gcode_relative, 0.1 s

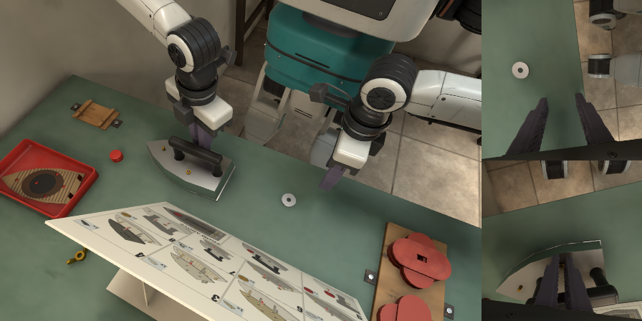R 402 -118 53, 4 -1 -100, 23 97 0, 9. L 310 148 54, 0 0 -100, -99 -13 0, 46. Base. Camera 666 118 580, -46 -24 -86, -52 85 4

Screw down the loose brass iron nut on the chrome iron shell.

T1 G91 G1 X0.0 Y-0.1 Z0.0 A0.4 B0.1 C-0.3 S24.4
